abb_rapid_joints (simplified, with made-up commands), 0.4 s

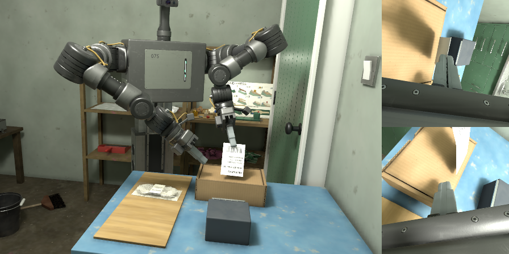R joints 92 24 -124 108 -9 -14 55, 527 7 959, 26 71 -66, 88 10 46, 0. L joints 108 10 -123 126 -68 -43 91, 538 115 1013, 67 -7 -74, 67 -38 64, 0. Torso joints 790. Base. Camera 1446 -423 1329, -90 37 -24, 37 93 5
T_ROB_R: MoveAbsJ [92.5,24.0,-123.9,108.2,-8.6,-13.6,54.6], v10, fine, tool0;
T_ROB_R: g_MoveTo 0.0;
T_ROB_L: MoveAbsJ [107.8,10.3,-123.4,125.9,-68.3,-43.2,91.1], v10, fine, tool0;
T_ROB_L: g_MoveTo 0.2;
Set_torso [789.9];
Set_base [0.0,0.0,0.0];

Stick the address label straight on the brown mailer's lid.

T_ROB_R: MoveAbsJ [92.9,23.5,-123.7,106.8,-9.5,-11.4,55.6], v20, fine, tool0;
T_ROB_L: MoveAbsJ [108.2,8.7,-123.3,126.5,-70.1,-41.7,94.1], v20, fine, tool0;
T_ROB_L: g_MoveTo 0.3;
Set_base [0.1,0.0,0.0];
